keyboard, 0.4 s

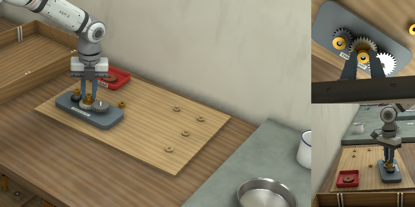R -133 868 1370, 0 100 1, 99 0 12, 20. Base. Camera 948, 5 54 84, 100 -9 0

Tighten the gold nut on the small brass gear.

> w1 e19 z15
